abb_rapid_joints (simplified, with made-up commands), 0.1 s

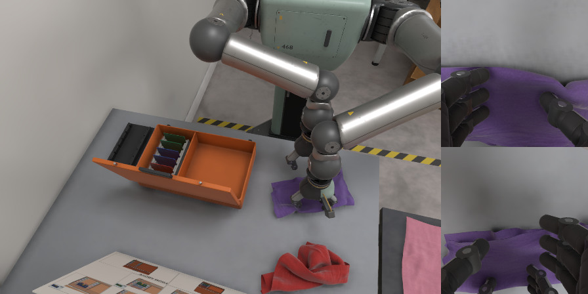R joints 112 1 -105 98 -70 20 73, 449 76 71, -1 3 -100, -42 91 3, 53, tips 0 -36 145, 23 35 147, 0 35 147, -23 34 147. L joints 110 19 -119 94 -68 18 -82, 550 110 24, -1 2 -100, 42 -91 -3, 53, tips 0 36 145, 23 -34 147, 0 -35 147, -23 -34 146. Torso joints 591. Base. Camera 959 26 896, -51 -23 -83, -29 95 -9
T_ROB_R: MoveAbsJ [112.1,0.8,-105.3,97.7,-70.0,19.9,73.2], v10, fine, tool0;
T_ROB_R: g_MoveTo 53.3;
T_ROB_R: Set_thumb [0.0,-36.5,145.2];
T_ROB_R: Set_index [23.0,34.6,146.8];
T_ROB_R: Set_middle [0.0,34.5,146.9];
T_ROB_R: Set_ring [-23.0,34.4,146.7];
T_ROB_L: MoveAbsJ [110.2,19.1,-118.9,93.6,-68.3,17.8,-82.2], v10, fine, tool0;
T_ROB_L: g_MoveTo 53.1;
T_ROB_L: Set_thumb [0.0,36.2,145.1];
T_ROB_L: Set_index [23.0,-34.4,147.0];
T_ROB_L: Set_middle [0.0,-34.6,146.6];
T_ROB_L: Set_ring [-23.0,-34.4,146.4];
Set_torso [591.3];
Set_base [0.0,0.0,0.0];

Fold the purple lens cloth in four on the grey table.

T_ROB_R: g_MoveTo 54.0;
T_ROB_R: Set_thumb [0.0,-36.9,145.3];
T_ROB_R: Set_index [23.0,34.7,146.8];
T_ROB_R: Set_middle [0.0,34.9,147.0];
T_ROB_R: Set_ring [-23.0,34.8,146.7];
T_ROB_L: MoveAbsJ [109.9,19.1,-119.0,93.5,-68.2,17.6,-82.2], v20, fine, tool0;
T_ROB_L: g_MoveTo 53.5;
T_ROB_L: Set_thumb [0.0,36.3,145.2];
T_ROB_L: Set_index [23.0,-34.7,147.0];
T_ROB_L: Set_middle [0.0,-34.9,146.7];
T_ROB_L: Set_ring [-23.0,-34.8,146.4];
